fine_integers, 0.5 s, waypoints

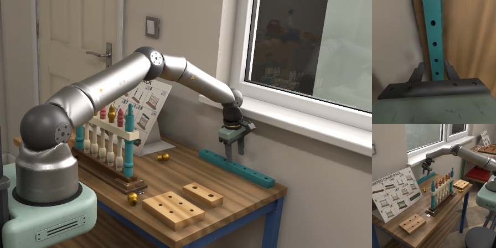R 779 -2 63, 24 -1 -97, -97 4 -24, 51. Base. Camera -441 -921 657, 68 66 -31, 71 -70 7
77884,-200,6323,-20540,21352,-2580,5138,0,0,0

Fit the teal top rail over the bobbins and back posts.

78020,-88,2278,-20517,21316,-2644,5138,3,-16,0
